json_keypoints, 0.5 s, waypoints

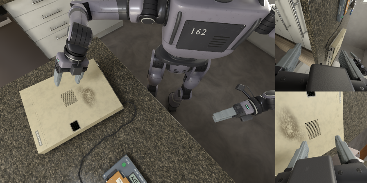R 372 -545 1109, 34 -44 -83, 51 -66 56, 67. L 433 86 1010, 30 -83 -47, 17 -44 88, 94. Camera 620 -257 1598, -42 -2 -91, -9 100 3
{"right": {"points": [331.0, -492.3, 1208.1, 350.2, -516.8, 1084.3, 394.0, -573.9, 1132.8]}, "left": {"points": [397.9, 186.3, 1066.5, 442.8, 61.4, 1060.6, 423.9, 111.4, 959.9]}}

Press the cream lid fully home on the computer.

{"right": {"points": [330.9, -491.9, 1216.9, 343.2, -507.5, 1085.6, 400.6, -582.4, 1149.2]}, "left": {"points": [398.0, 186.3, 1066.3, 442.8, 61.4, 1060.3, 424.0, 111.4, 959.6]}}
